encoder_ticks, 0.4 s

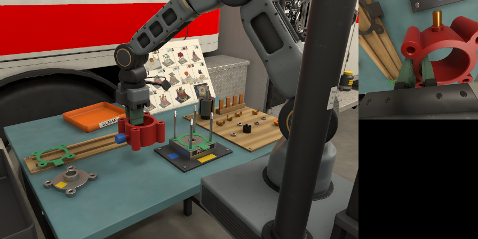R joints -33 27 101 0 51 117, 450 251 121, 1 1 -100, -99 -10 -1, 15. Torso joints 509. Base. Camera -316 539 466, 80 -46 -39, -49 -87 1
1675,2354,3198,2047,2631,3380,15,509,0,0,2048

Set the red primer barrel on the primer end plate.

1763,2218,3251,2050,2721,3285,0,509,0,0,2048
